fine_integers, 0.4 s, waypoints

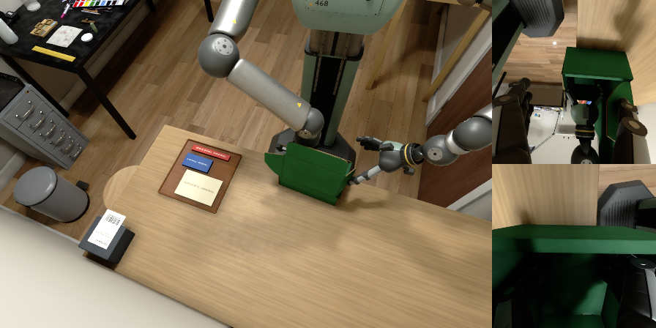R 437 -15 840, -1 0 -100, -100 6 1, 78, tips 0 -49 145, 23 46 146, 0 46 146, -23 45 146. L 418 154 953, -10 -68 -73, 99 -15 0, 126, tips 0 78 144, 23 -74 147, 0 -74 147, -23 -74 147. Base. Camera 914 12 1774, -43 -22 -88, -29 95 -9
43658,-1481,83987,21527,-22786,-60,7760,0,-4913,14494,2303,4632,14646,0,4618,14631,-2303,4537,14636,41814,15442,95289,19280,16582,-7637,12610,0,7781,14401,2303,-7384,14654,0,-7365,14659,-2303,-7377,14664,0,0,0

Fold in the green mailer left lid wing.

43479,-1817,83110,21499,-22765,112,7677,0,-4852,14495,2303,4676,14691,0,4629,14694,-2303,4620,14699,41133,11618,95344,19354,16487,-7672,12610,0,7237,14618,2303,-7460,14666,0,-7374,14652,-2303,-7411,14700,-2,6,3
